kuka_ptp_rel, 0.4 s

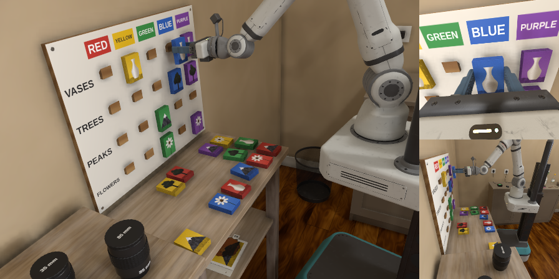R joints -30 16 121 24 -47 -16, 649 260 1187, 98 21 -4, 21 -98 -1, 55. Torso joints 500. Camera -200 1028 1436, 62 -63 -47, -74 -66 -9

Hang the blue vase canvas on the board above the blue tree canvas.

PTP_REL {A1 0.26, A2 0.51, A3 -0.94, A4 0.35, A5 -1.58, A6 -0.91}
GRIP(54.5)
